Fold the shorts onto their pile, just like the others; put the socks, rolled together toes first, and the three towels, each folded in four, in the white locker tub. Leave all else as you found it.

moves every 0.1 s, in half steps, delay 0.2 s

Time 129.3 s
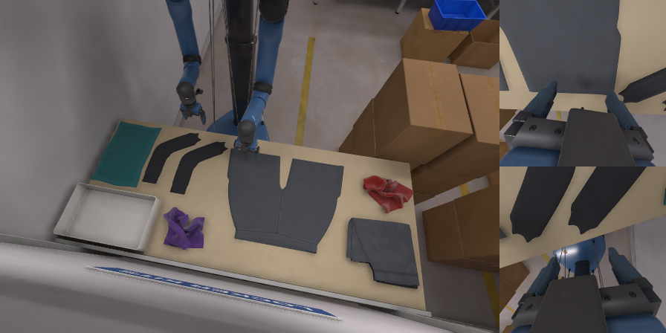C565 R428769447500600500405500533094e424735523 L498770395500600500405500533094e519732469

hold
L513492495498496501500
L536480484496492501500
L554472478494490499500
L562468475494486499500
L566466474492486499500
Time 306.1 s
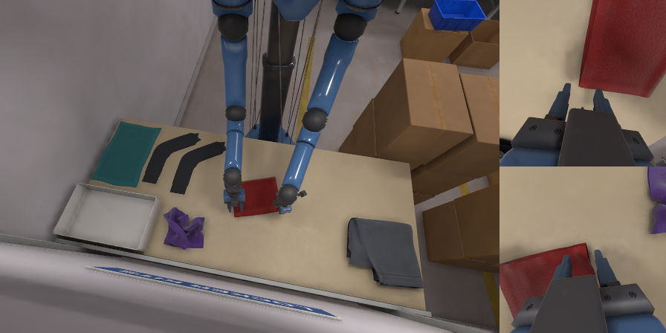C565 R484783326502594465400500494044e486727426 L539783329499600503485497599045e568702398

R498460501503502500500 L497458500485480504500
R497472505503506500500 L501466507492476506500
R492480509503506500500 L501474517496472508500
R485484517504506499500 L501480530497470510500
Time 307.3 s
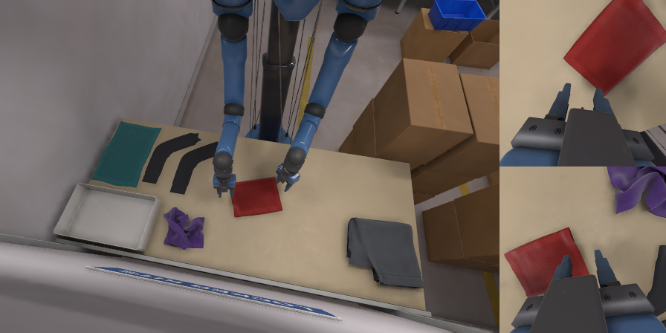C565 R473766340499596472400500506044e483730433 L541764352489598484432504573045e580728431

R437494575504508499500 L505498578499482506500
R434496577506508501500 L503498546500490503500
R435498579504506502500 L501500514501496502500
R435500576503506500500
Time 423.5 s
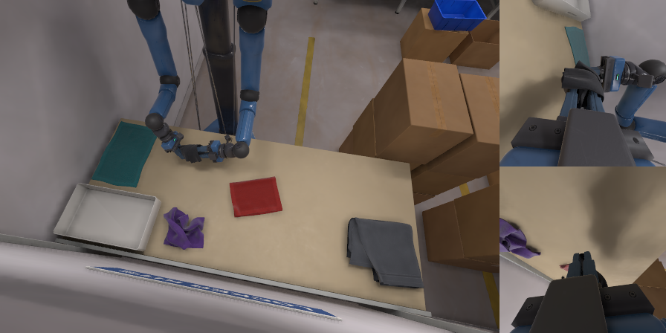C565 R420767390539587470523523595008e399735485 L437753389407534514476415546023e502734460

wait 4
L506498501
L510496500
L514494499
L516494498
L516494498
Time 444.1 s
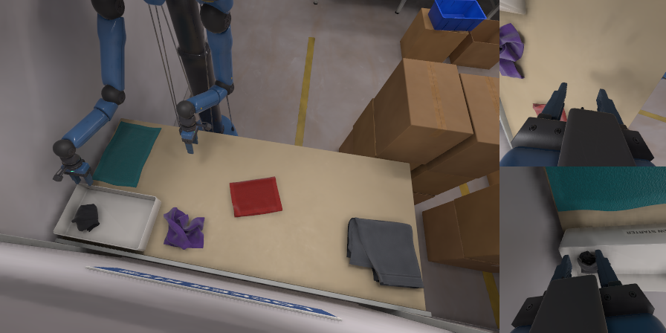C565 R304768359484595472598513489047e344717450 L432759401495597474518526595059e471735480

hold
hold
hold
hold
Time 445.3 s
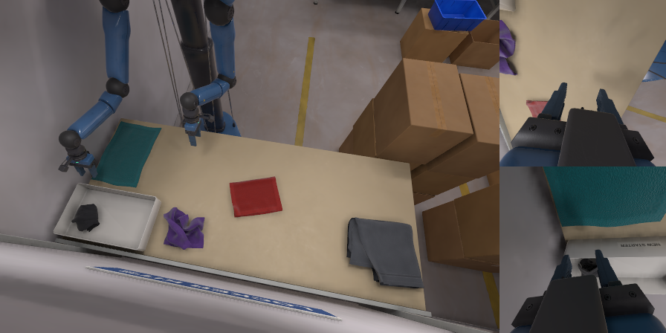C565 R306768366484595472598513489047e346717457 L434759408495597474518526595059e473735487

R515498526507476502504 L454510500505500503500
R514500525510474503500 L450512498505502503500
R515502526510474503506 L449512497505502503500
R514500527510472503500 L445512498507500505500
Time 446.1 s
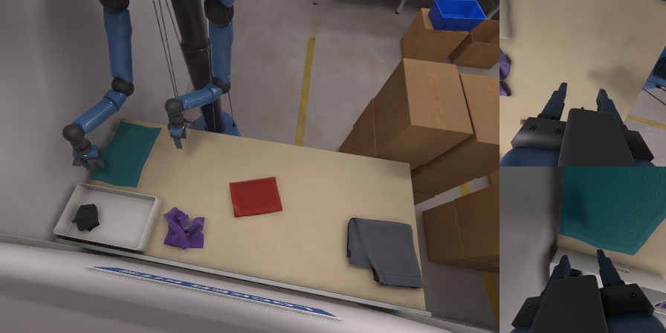C565 R312768377489597479595517528053e349722463 L413764408491598482517519597059e465734477

R513500536511468504500 L436514496507500505500
R514502537512466503500 L436514496507502505500
R513500536512466503500 L436514499508502507500
R510502538511466504500 L436514499508500507500
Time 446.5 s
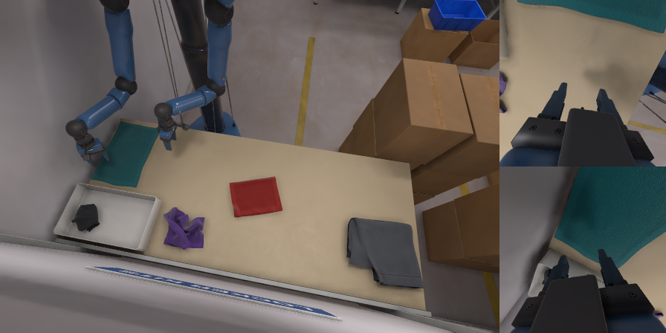C565 R315768386490598484584517552058e350725468 L399767408487598487517515597059e458733472

R505504539511466504503 L436514499507500505500
R501508540512468503500 L438514498507500505500
R496512541511468504500 L438514498507500505500
R491516540511470504500 L440514498507502505500
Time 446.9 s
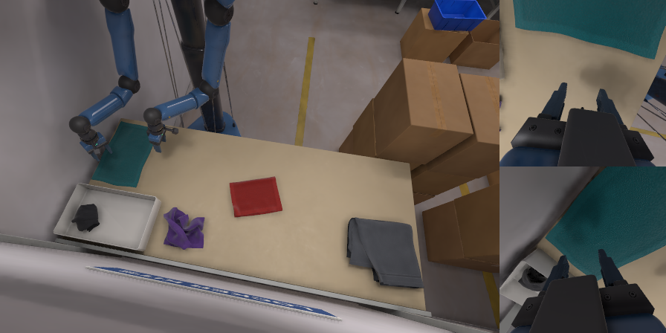C565 R317768394491599490566513574058e352727472 L385771407483598493518510598059e450730466

R488518540511470504500 L443512499507502505500
R488516540510472503500 L446510499505500503500
R487518538510474503500 L449510499505500503500
R484518538508474504500 L452510500507500505500
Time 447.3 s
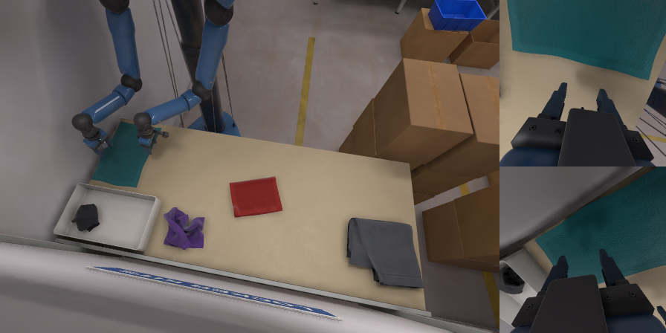C565 R316772403490599496546508588061e353729477 L371774407480598498518505598059e442726460

R484518535508476504500 L453510499505502503500
R485516532508478504500 L456510499504502505500
R487516528507480502500 L463508498504500505500
R492508516 L480504500
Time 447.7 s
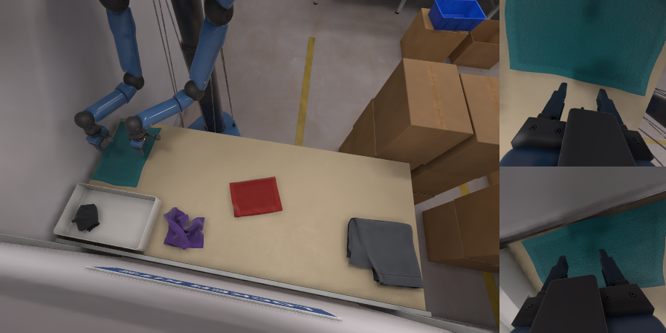C565 R312776411488599501528503596061e354731482 L360777407478597503518501598059e435721456

hold
R501500502501500502500 L500498500
hold
hold
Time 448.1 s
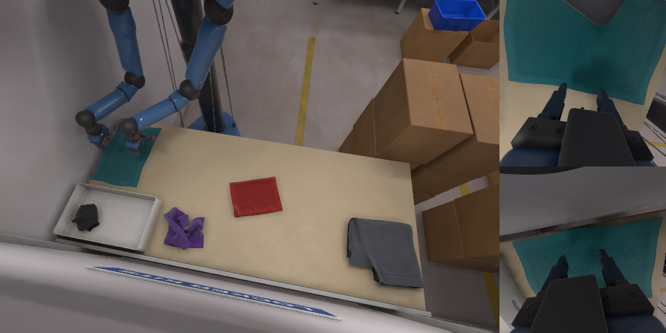C565 R310778415487599502519500598061e355731484 L355778407476597505518500598059e431718454

R499512498 L500514500
R497528500 L500528500
R497536500 L499536498
R498540501 L498538497
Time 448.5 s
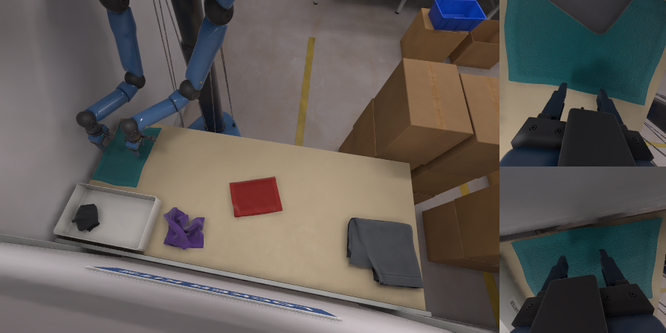C565 R311779415486599503519500598061e355731484 L355779407476597505518500598059e431718454

R498542501 L497540500
R496542501 L498542501
R496538501 L500538500
R498530501 L499530498
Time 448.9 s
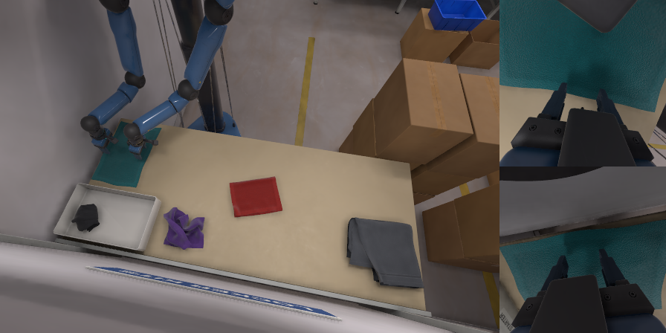C565 R310788415486599503519500598061e355732484 L354788406476597505518500598059e430717453

R500516500 L499516498
R500504500
R500500500500500500497
hold
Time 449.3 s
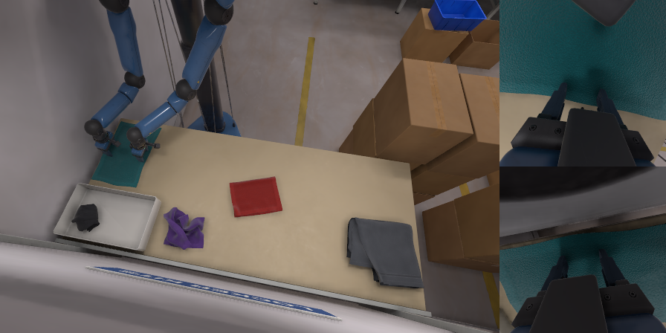C565 R309795415486599503519500598061e355732484 L354795406476597505518500598059e428715451

hold
R500500500500500500509
hold
hold
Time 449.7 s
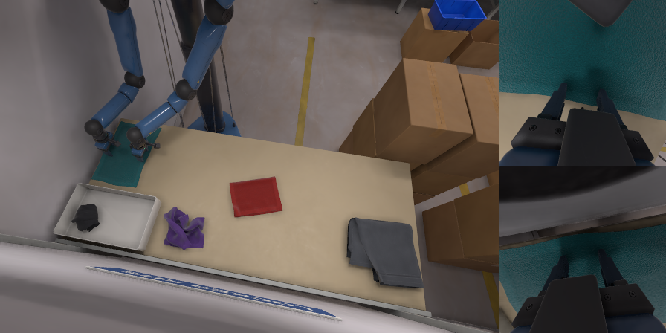C565 R309795415486599503519500598058e354731484 L354794406476597505518500598059e428715451

hold
hold
hold
R500500503
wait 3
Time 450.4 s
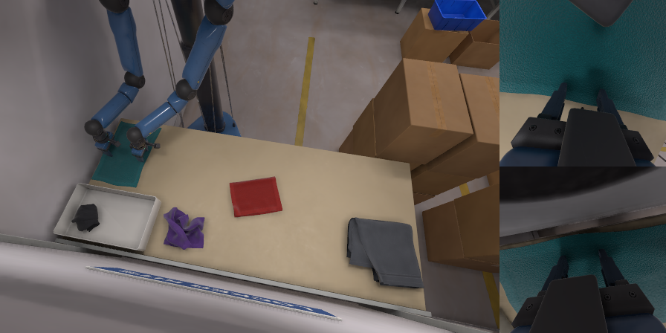C565 R309795415486599503519500598060e355732484 L354794406476597505518500598059e428715451

hold
R500502500 L498502501
R500504500 L498504501
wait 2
R500504500 L500504500
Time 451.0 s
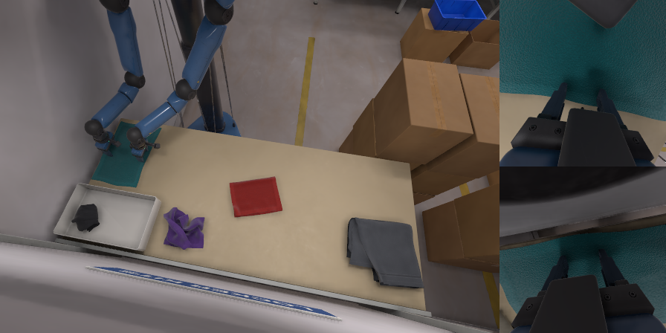C565 R309795415486599503519500598060e355731484 L354795406476597504518500598059e428715451

hold
R500504500 L498504501
hold
hold
R498504501500500500493 L500504500500500500493
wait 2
R500506500500500500504 L500506500500500500504
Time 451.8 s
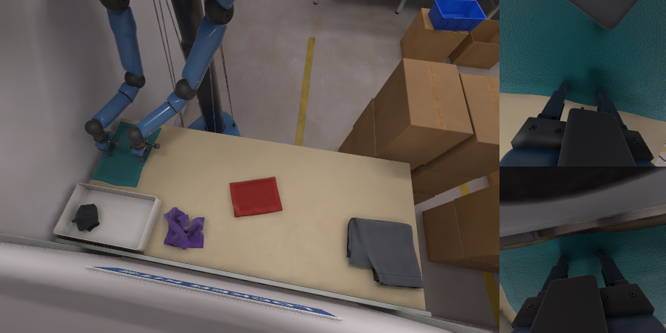C565 R309795415486599503519500598060e354731484 L354795406476597504518500598059e428715451

L500506500500500500497
R500504500500500500497 L500504500
hold
L500504500500500500496
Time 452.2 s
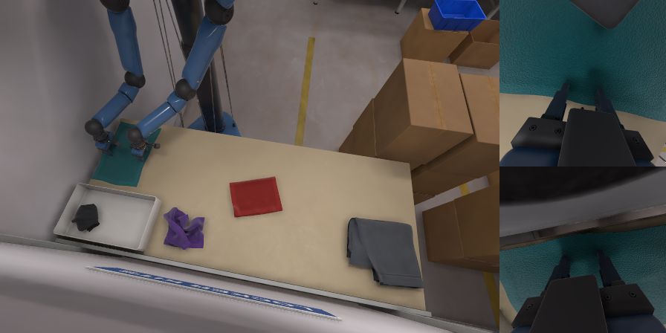C565 R309795415486599502519500598053e354731484 L354795406476597504518500598052e427715451

R498506501502500499497
hold
R500504500500500500493 L500506500502500499493
hold
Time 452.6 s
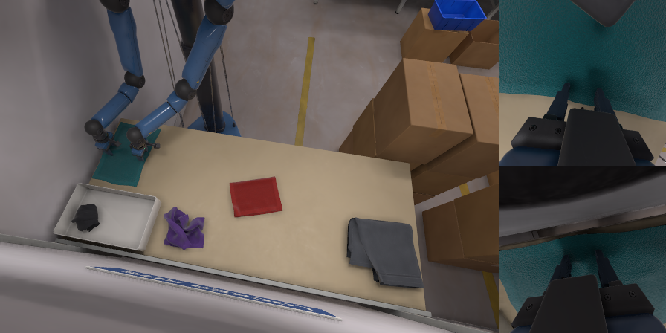C565 R309795415487599503519500598048e354731484 L354795406476597504518500598048e428715451

R500506500500500500497 L500504500500500500497
hold
R500504500500500500493 L500506500500500500493
hold
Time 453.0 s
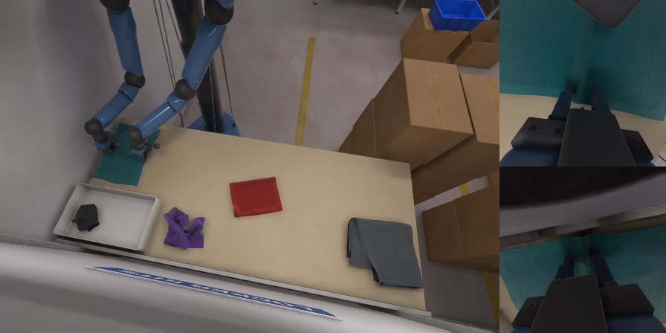C565 R309795415486599503519500598039e354731484 L354795406476597505518500598039e427714451

R498506501500500500497 L501506502500500500497
hold
R500504500500500500493 L501506502500500500493
hold
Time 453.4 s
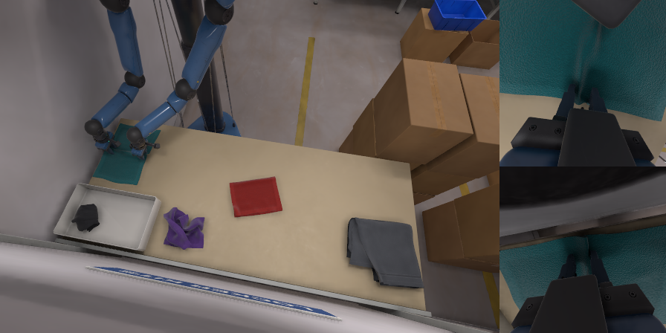C565 R309795415486599502519500598029e354732484 L354795406476597504518500598030e427715451

R498506501500500500497 L501506502502500499497
hold
R500506500501500502493 L500506500502500499493
hold
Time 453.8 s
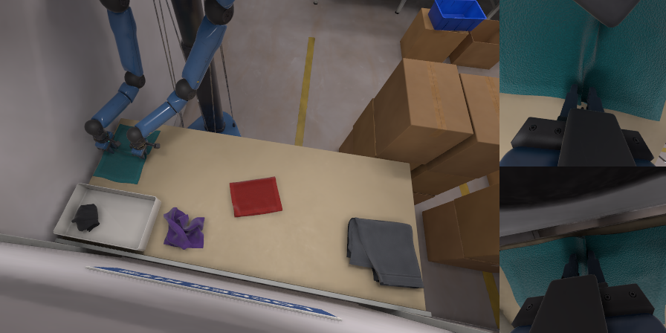C565 R309795415486599502519500598021e354732484 L354795406476597504518500598022e428715451

R498506501502500499494 L501506502500500500494
hold
R498506501500500500497 L501508502500500500495
hold
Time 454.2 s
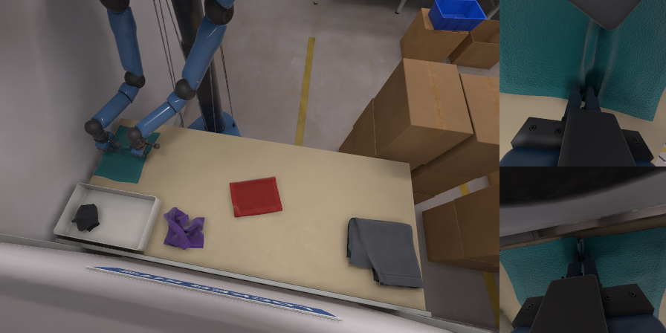C565 R309795415487599503519500598010e354731484 L354795406476597504518500598013e427715451

R498506501500500500497 L501506502
hold
L501508502502500499497
hold
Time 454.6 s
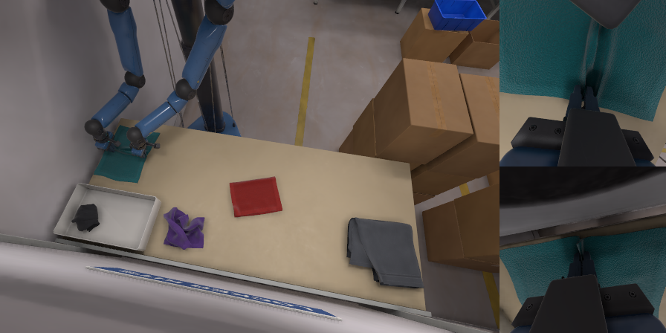C565 R309795415486599502519500598006e354732484 L354795406475597504518501598010e428715451

L502506499502500499497
R498506501501500502504
L502508499499500498500
hold
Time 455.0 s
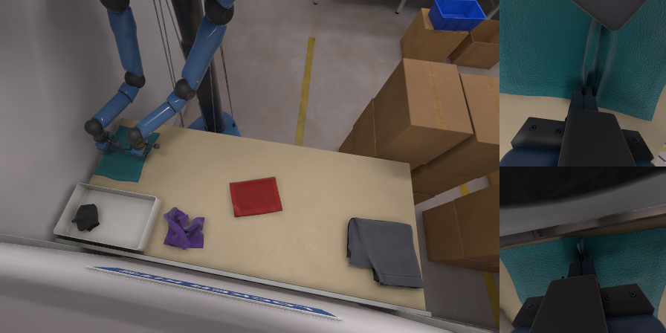C565 R309795415486599502519500598006e354732484 L353795406476597505519499598007e427714451

hold
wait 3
R500490500499502498500 L503492500497502500500
R500474500497502500500 L504476502
R502464499496500501500 L504466502496502501500
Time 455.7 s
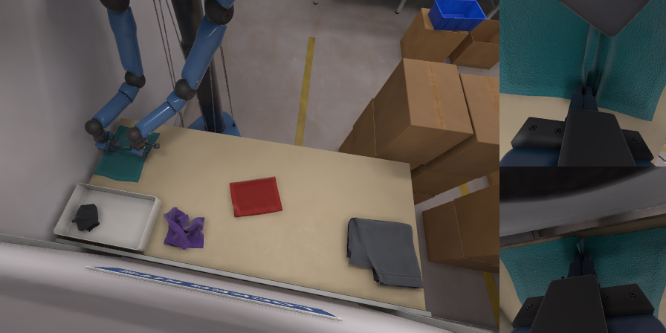C565 R309795415486599502519500598006e355732484 L353795406476597505519500598007e427714451

R504460499496500501500 L508462504494500502500
R506460501496498501500 L509462505493498501500
R507460499494496502500 L509462505494496499500
R507460499494496502500 L511460504496496501500
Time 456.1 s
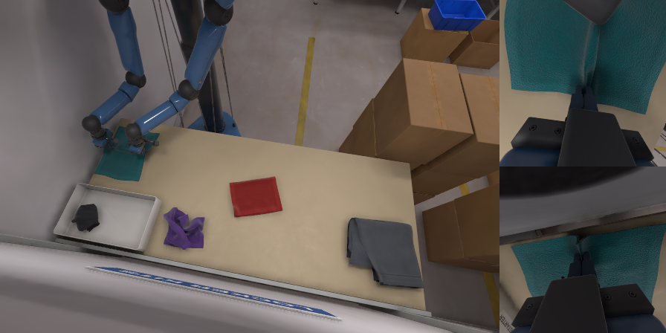C565 R310788415486599500519503598005e355732486 L354788406475597501520504598006e431719455

R509458498493496501500 L511458504493496501500
R512456496493494501500 L515458506493494501500
R515456496494492502500 L517456509493492501500
R518456496493492501500 L520456510493490501500
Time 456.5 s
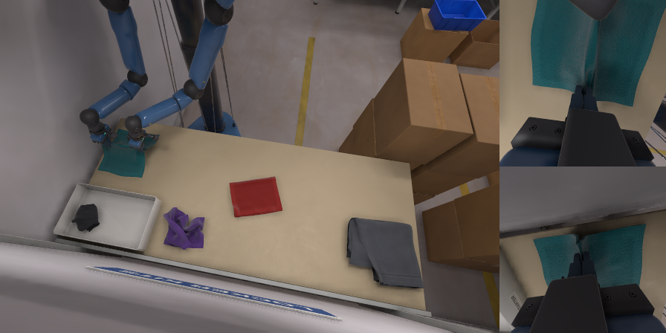C565 R312779415486599494516508598005e357733489 L357779408475597496517509598006e435722459

R519456498493492501500 L523458510494490499500
R520458497493490501500 L524460512494490499500
R523462494493488501500 L525462513493490501500
R526464495493488501500 L528464513493490501500
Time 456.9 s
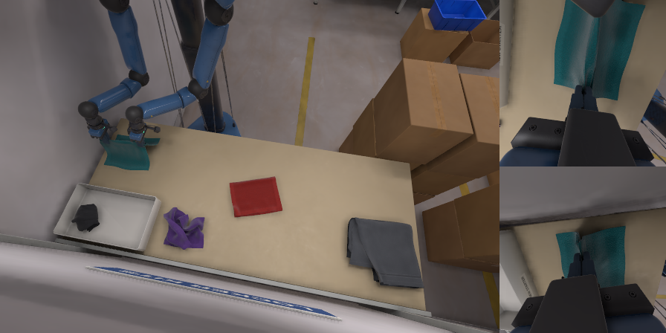C565 R316769414485598488510513599005e358733490 L361769410475596489510514599006e439725463

R530466497493488501500 L531468514494488499500
R536468497493488501500 L538470516493486498500
R542468495493486501500 L542468518492486499500
R546468494492484499500 L546470520492486499504
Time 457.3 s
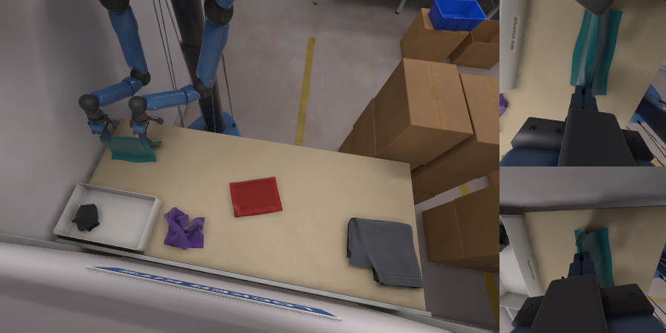C565 R322761413486597482501519598005e360734492 L367761413475595482502519598006e444728467

R549472495492484499500 L549472520493484498500
R553476497494484499500 L550476522494482499500
R553480497494482499500 L550480522494482499500
R553486497496482498500 L550486525496482498500
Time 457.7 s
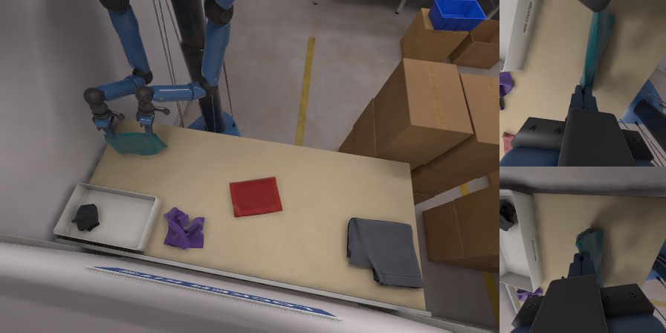C565 R332754412489596475491524597005e362734494 L377754417478594474491525596006e451731473

R556492500497482500500 L548494529499482498500
R556498504500478500500 L547500537500478500500
R557504508500474500500 L546504545502476499500
R559508510500474500500 L545508548502476499500
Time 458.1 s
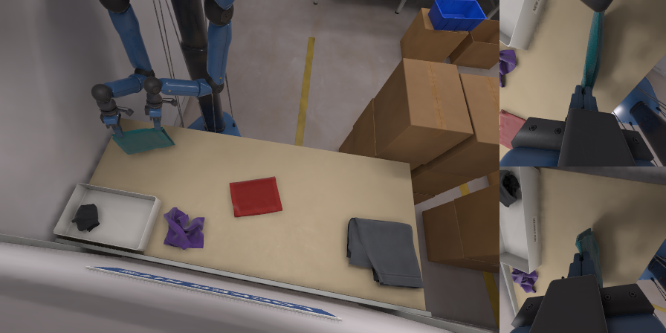C565 R344751412493595471478527594005e364735497 L388751422482593468478527593006e458734478

R558512513502476499500 L544512547502476499500
R552514508502482499500 L540516535503482500500
R544518501503488500500 L535518518503488500500
R534524491505494503500 L529522498507494502500
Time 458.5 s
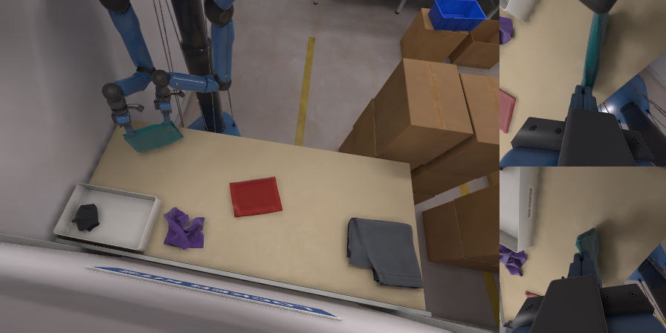C565 R356753414498596471461526588005e366735501 L398753433488593466461527588006e468735485

R526530477509498505500 L524528482511498504500
R520536467513498507500 L519536470513500507500
R516542462516500508500 L516540462516500508500
R513542462517500509500 L515542460517500509500
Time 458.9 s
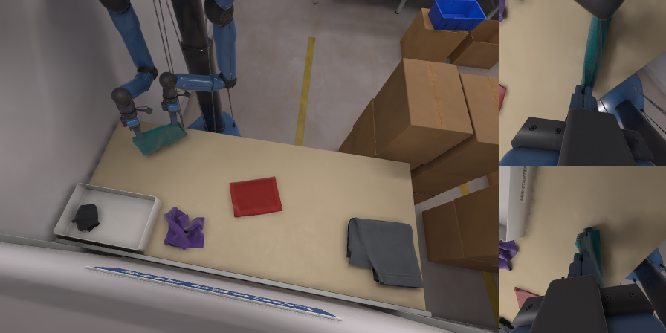C565 R364758412498597475456522587005e367735499 L405758433488595470455522587006e474735488

R514540463517500509500 L514540463517500509500
R515536468515500509500 L515538468515500509500
R515534470513500507500 L517536469513500507500
R513534472512500506500 L515534470513500507500
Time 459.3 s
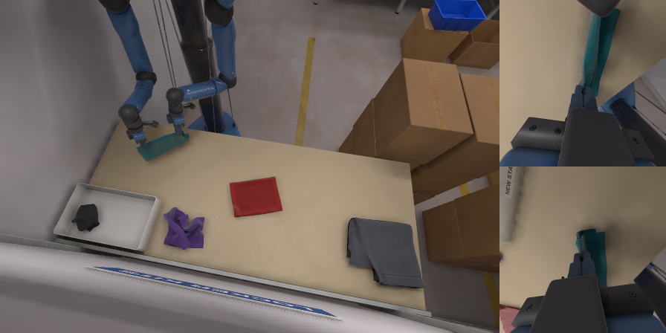C565 R368767404491599488455507589005e368733487 L408767425482597483454507589006e473735488

R515534470512500506500 L513534472512500506500
R513534472512500506500 L515534473512500506500
R515532473512498506500 L515534473512500506500
R515530473511498507500 L515532473512500506500
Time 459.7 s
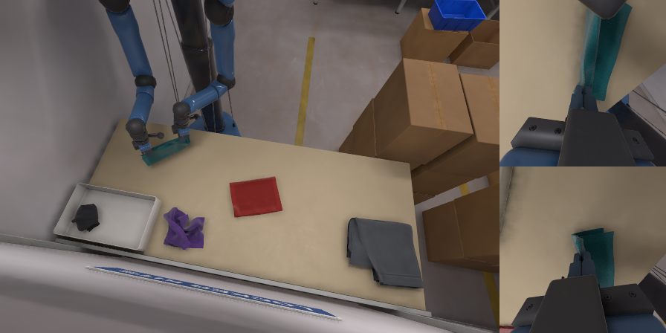C565 R371775397486599498455495589005e370730477 L411775418476597493454495589006e471735485

R515528473509500505500 L515530473511500504500
R515528473508500504500 L515526473508500504500
R513526472508500504500 L515526473508500504500
R513524472507500505500 L515524473508500504500
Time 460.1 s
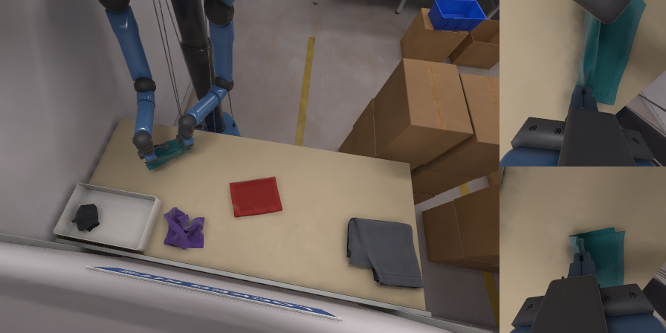C565 R374783391481598507455485588005e373725466 L415783412472596502455485588006e469735480

R515522473505500503500 L515524473508500504500
R515522473505500503500 L515522473505498503500
R515520473505500503500 L515520473504498502500
R515518473504500502500 L513520475504500502500
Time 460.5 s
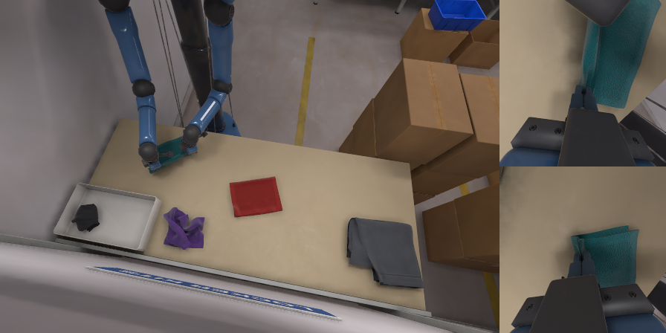C565 R377788385478597513455479587005e376718455 L418789406469595508456478587006e467734475

R513518477504500502500 L513516477504500502500
R507510487 L507508487503500500500
L502502496
hold
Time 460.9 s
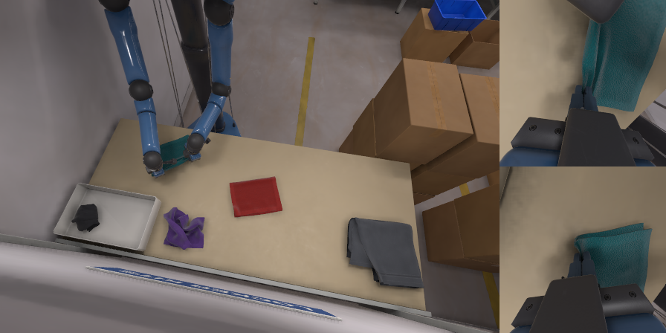C565 R381793379476596516456474586005e380707442 L421793400467594510455475586006e466733469

hold
hold
hold
L501502502
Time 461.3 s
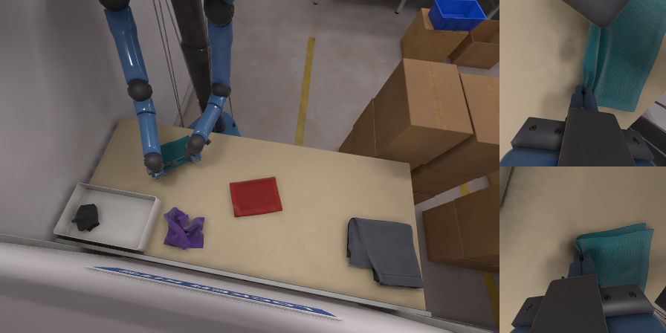C565 R381793379476596516456474586005e380705441 L421793399467594511455475586006e466733468

hold
hold
hold
R500502497499500498510 L502502499500500500510
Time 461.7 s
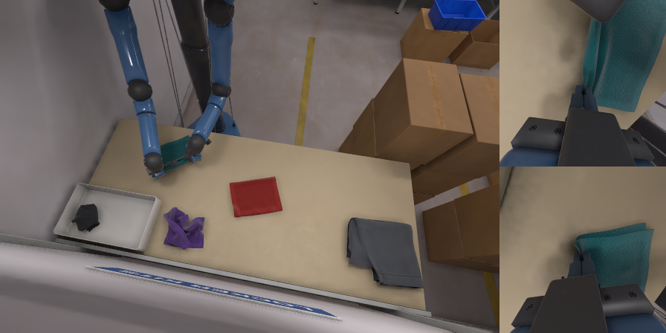C565 R381793379476596516456474586005e380705441 L421793399467594511455475586006e466733469

R502504496498500497522 L502504496497500500522
R504502492495500497500 L504504492495500497500
R506502488492500496530 L506502488493500495530
R508502484489500496500 L508502484491500495500
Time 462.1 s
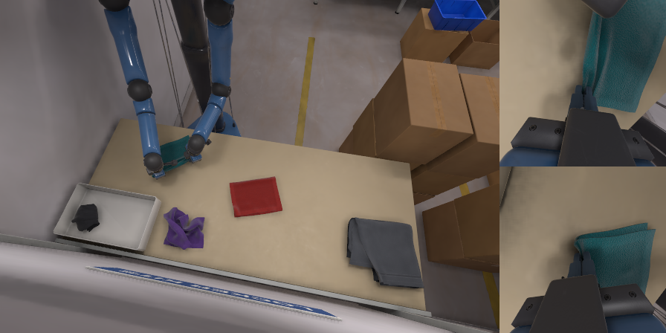C565 R381794378477596516455476586005e380705441 L421794399467594510455475586006e466733469

R509502483489500496500 L509502483488500494500
R509500483487500493500 L509500483487500493500
R511498481485500491500 L511498481484500492500
R509496483487500493500 L511496481484500492500
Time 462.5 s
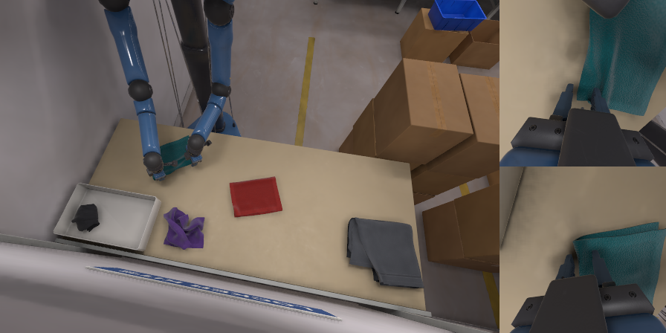C565 R383794375480598509455483588035e380707443 L423795396471596503455483588037e466733469

R511492481487500493500 L511492481487500493500
R509488483489500496500 L509488483491500495500
R508482484492500496504 L507482487492500496504
R505470491492500496500 L505470491492500496500
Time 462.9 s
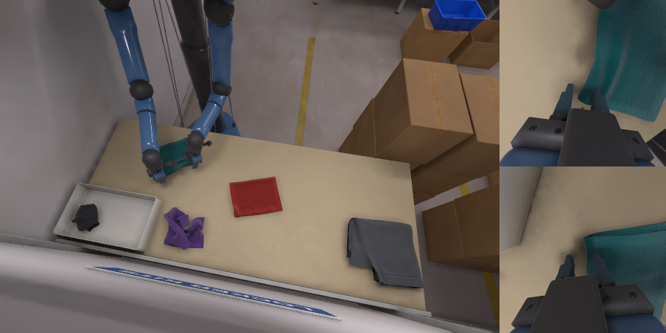C565 R385793371486599498454495589035e378711447 L425793391477597492454496589036e467734471

R502458499492500496509 L500456497492500496509
R498444507491500495500 L497444505492500496500
R494436512492500496513 L494436512492500496505
R491438517495500497500 L492438516493500495500
